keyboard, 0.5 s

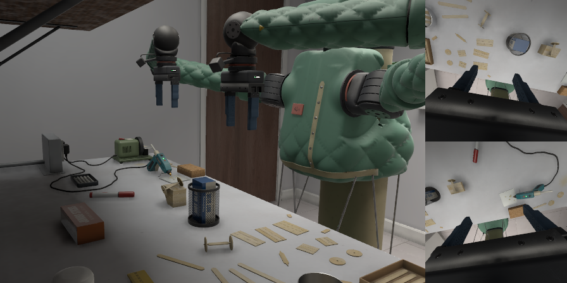R -153 66 1209, 0 100 0, -53 0 85, 110. L 68 91 846, 1 100 0, -53 0 85, 75. Camera 353, 0 16 99, 100 -1 0

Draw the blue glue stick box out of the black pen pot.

R> w1 L> a70 f81 w30
